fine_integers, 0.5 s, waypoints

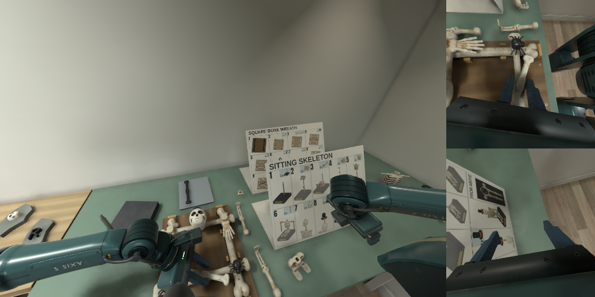R 261 -465 137, -2 -57 -82, -100 2 1, 92. L 275 -10 70, -17 -55 -82, -96 29 0, 26. Base. Camera 115 -22 570, 81 -21 -55, -25 -97 0
26065,-46451,13674,18528,-18838,5737,9204,27518,-979,6953,15496,-20944,4944,2611,0,0,0

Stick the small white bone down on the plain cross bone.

26074,-46457,13667,18570,-18903,5610,9204,27521,-976,8506,15569,-21014,4842,2611,12,-20,0
